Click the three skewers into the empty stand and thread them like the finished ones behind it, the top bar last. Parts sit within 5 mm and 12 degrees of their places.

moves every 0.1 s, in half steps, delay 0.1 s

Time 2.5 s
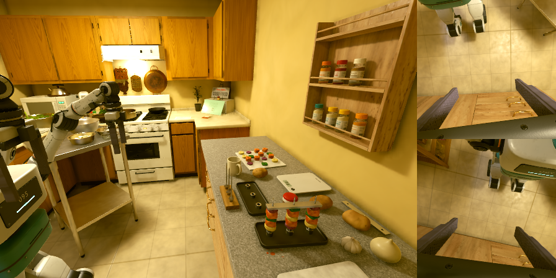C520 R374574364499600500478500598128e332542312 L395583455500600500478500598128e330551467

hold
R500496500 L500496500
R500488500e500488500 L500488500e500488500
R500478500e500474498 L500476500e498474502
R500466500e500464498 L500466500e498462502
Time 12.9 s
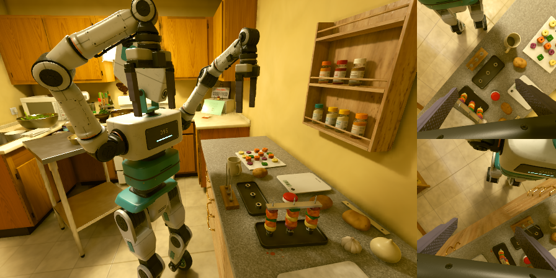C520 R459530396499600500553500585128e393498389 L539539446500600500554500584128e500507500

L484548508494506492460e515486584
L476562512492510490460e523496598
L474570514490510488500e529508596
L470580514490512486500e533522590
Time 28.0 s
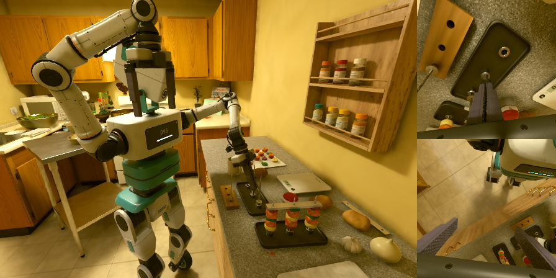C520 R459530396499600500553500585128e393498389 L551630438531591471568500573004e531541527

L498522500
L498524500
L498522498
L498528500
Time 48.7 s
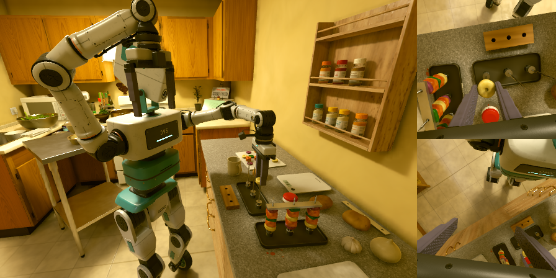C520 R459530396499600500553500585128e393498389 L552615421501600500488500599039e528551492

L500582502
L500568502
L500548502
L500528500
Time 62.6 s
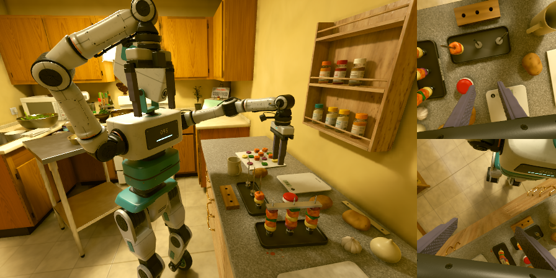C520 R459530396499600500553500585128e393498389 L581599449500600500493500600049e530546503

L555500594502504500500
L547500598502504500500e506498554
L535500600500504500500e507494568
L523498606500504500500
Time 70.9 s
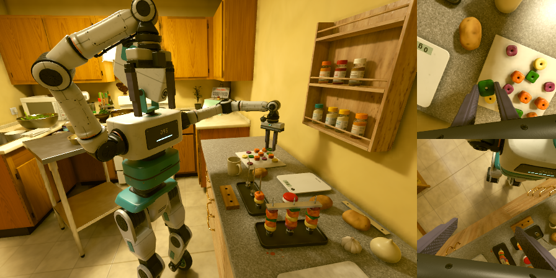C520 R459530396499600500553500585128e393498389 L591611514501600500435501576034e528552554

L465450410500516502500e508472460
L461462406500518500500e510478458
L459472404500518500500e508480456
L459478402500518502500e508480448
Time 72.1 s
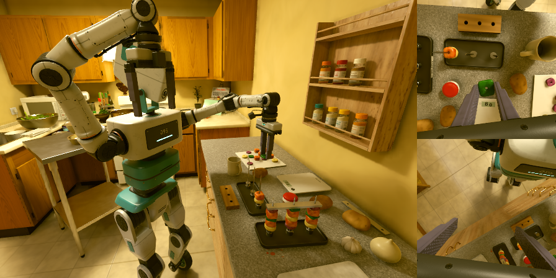C520 R459530396499600500553500585128e393498389 L564597449500600500471500596034e531542513

L459500398500518498500
L461500402500518500500
L467504418498514500500
L474508438498512500500
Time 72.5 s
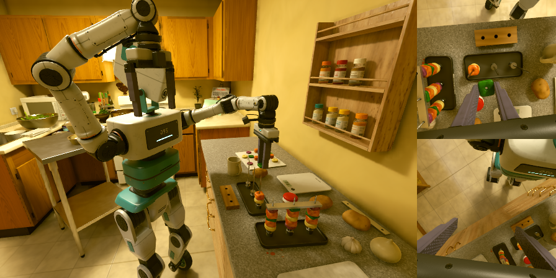C520 R459530396499600500553500585128e393498389 L555597427499600500484499599034e526542494

L486504466
hold
hold
hold
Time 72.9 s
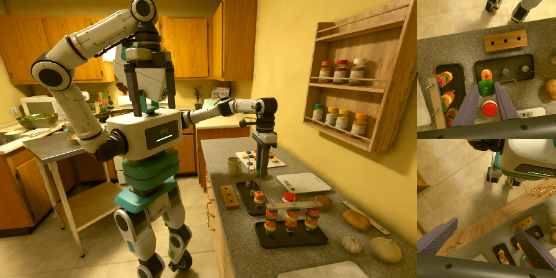C520 R459530396499600500553500585128e393498389 L552598421500600500488500599034e524543489

hold
L502512498500500498500
L502522498
L502528500
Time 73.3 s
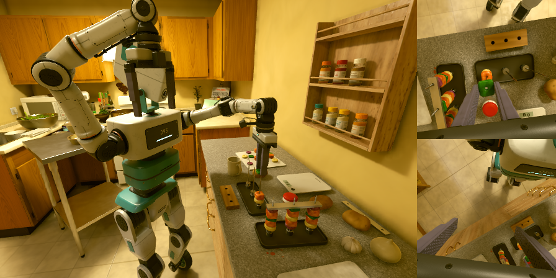C520 R459530396499600500553500585128e393498389 L552599421500600500488500599034e524543490

L502530500
L500542500
L500554502
L500568500
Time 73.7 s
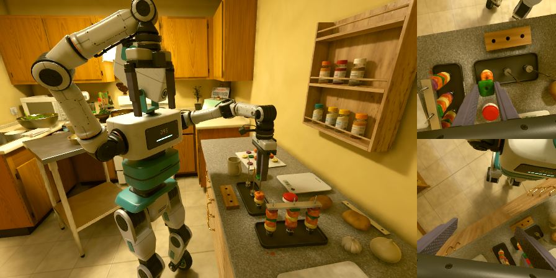C520 R459530396499600500553500585128e393498389 L552608420500600500488500599034e527548491

L500574500
L500558500
L500538500
L500518500
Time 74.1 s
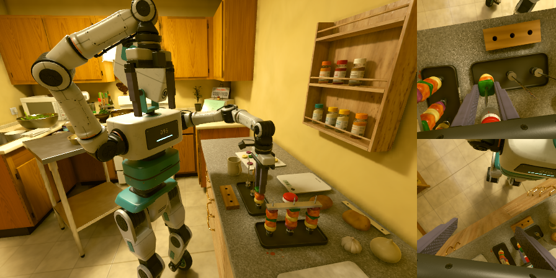C520 R459530396499600500553500585128e393498389 L553621420500600500488500599034e528553492

hold
L500500500
hold
L500500500500500500512
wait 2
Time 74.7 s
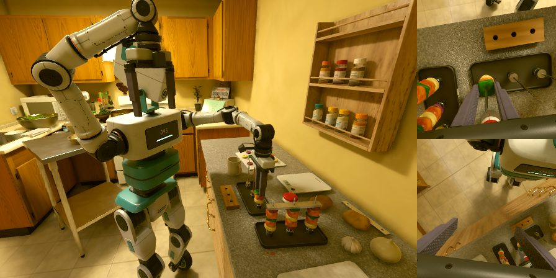C520 R459530396499600500553500585128e393498389 L553623421500600500488500599042e529554492

hold
hold
hold
L500468500
L500434500
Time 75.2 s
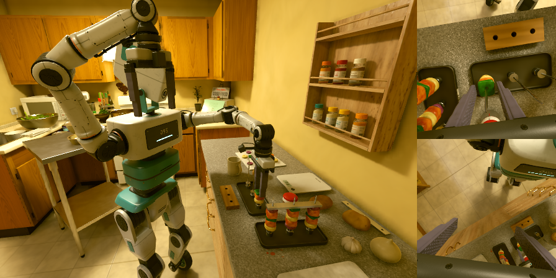C520 R459530396499600500553500585128e393498389 L553621421500600500488500599046e528553492

L500408500
L506402506500498500497
L534426530500496498500e492462510
L562458556502492496500
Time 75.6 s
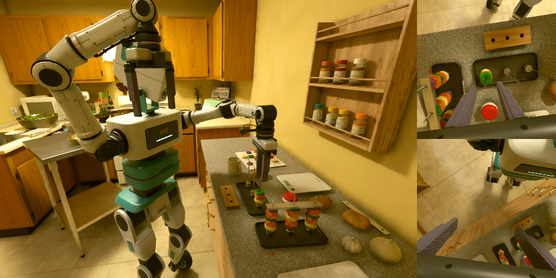C520 R459530396499600500553500585128e393498389 L556602423501600500486500599046e526544492

L577480573502490496500
L581494577500490496500
L579500577500490496500
L577500579502490494500
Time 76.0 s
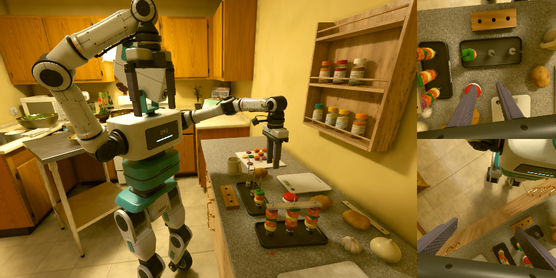C520 R459530396499600500553500585128e393498389 L573599440504600500479501598043e529544501

L573500581502490494500
L573500583502488496500
L569502585502488496500
L567502587502488494500
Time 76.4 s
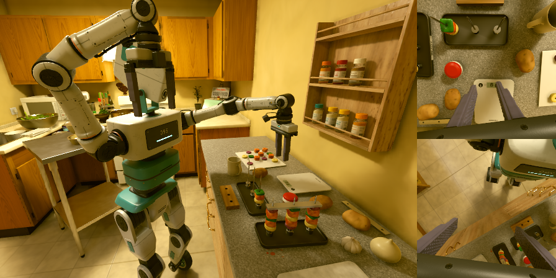C520 R459530396499600500553500585128e393498389 L589599458507600502470500596043e531546508

L563500590502490494500
L559498594504490494500
L553498594502488494500
L549500596502488494500
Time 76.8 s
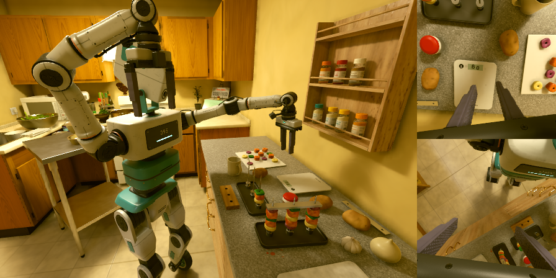C520 R459530396499600500553500585128e393498389 L602599479511599504462500593043e533547516

L543500600502488494500
L535500604504488494500
L527498606504488496500
L519498606502488496500
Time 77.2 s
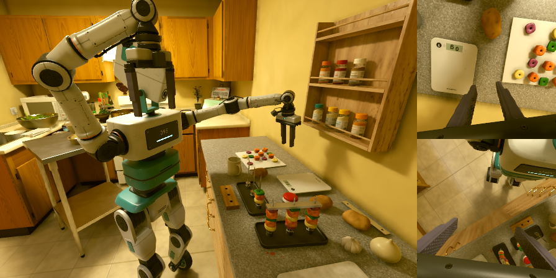C520 R459530396499600500553500585128e393498389 L611599502514599507454500589043e533548526

L511500608502488494500e491494578
L501500610504488494500
L491500608504490496500
L485502608504490498500
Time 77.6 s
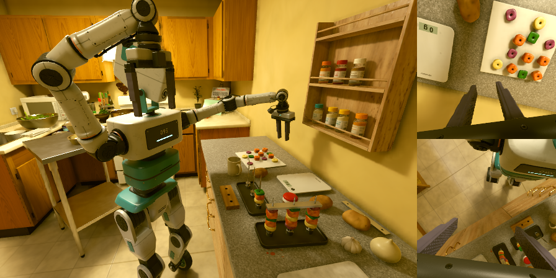C520 R459530396499600500553500585128e393498389 L611599526517598510447500585043e530547544

L481504608502490496500
L477510606502490496500
L477520606502490498500
L479530602504490498500
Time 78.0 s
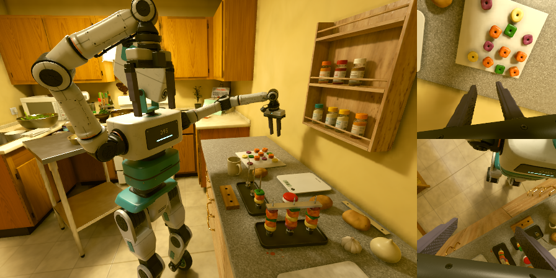C520 R459530396499600500553500585128e393498389 L607602550519597513440501580043e523551562

L481544596504490498500
L481560586502490498500
L485578568502494498500
L490588550502496498500
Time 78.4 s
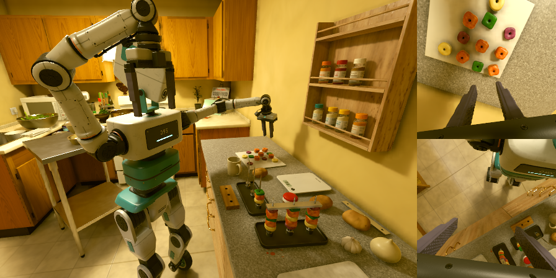C520 R459530396499600500553500585128e393498389 L603615569519597516435500576043e517559573

L494582530
L498566514
L500536502
L500510500
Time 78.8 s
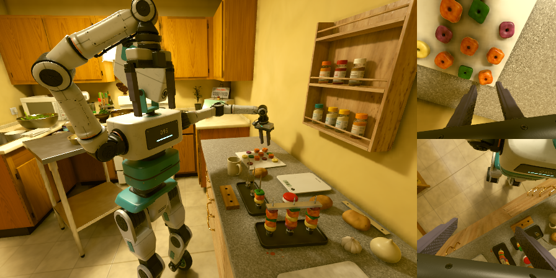C520 R459530396499600500553500585128e393498389 L602629573520597517434500575043e515563576

hold
hold
hold
L500524498500496500500
L500548498500494500500
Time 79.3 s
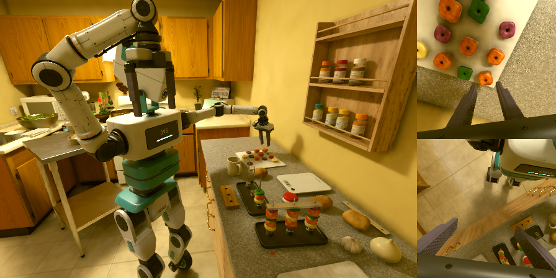C520 R459530396499600500553500585128e393498389 L602630573520597517434500575043e515563576

L500550498500496500500
L500538500500498500497e502502496
L498522500e502498498
L500508498e500500500
